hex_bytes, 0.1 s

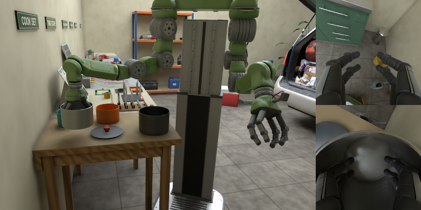R -373 416 1085, 0 100 -1, -78 -1 -62, 71, tips 18 -41 146, 18 46 147, -18 48 148, -18 -46 147. L 358 327 690, -5 74 -67, -94 -27 -22, 39, tips 18 28 146, 18 -28 146, -18 -28 146, -18 28 146. Base. Camera 516, 1 30 95, 100 -2 0

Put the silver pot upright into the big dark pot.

90B7A97A57F77FD79053A8008008008008008008008008008008008008027FC804800800800AFC800800800800800800800800800800800800800800800
